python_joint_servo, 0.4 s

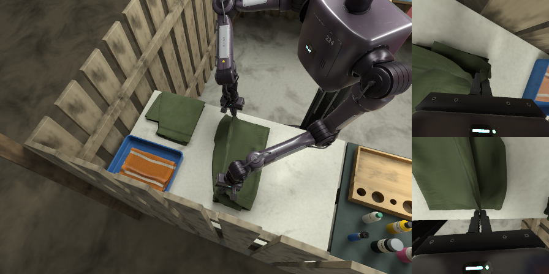R joints 79 34 -118 98 -55 -8 104, 391 -138 85, -8 7 -99, 74 -67 -10, 4. L joints 15 -3 0 71 6 -63 56, 607 208 58, 38 0 -92, 81 -48 34, 2. Torso joints 879. Base. Camera 685 505 1211, -9 -45 -89, -93 36 -9
right.servo_j([1.382, 0.600, -2.067, 1.709, -0.963, -0.136, 1.809])
right.gripper.move(0.004)
left.servo_j([0.267, -0.051, -0.003, 1.234, 0.102, -1.106, 0.980])
left.gripper.move(0.002)
torso.move(0.879)
base.move(0.000, 0.000, 0.000)

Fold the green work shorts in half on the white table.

right.servo_j([1.331, 0.575, -2.088, 1.629, -0.914, -0.174, 1.761])
right.gripper.move(0.006)
left.servo_j([0.333, -0.077, 0.012, 1.129, 0.157, -1.117, 1.034])
left.gripper.move(0.000)
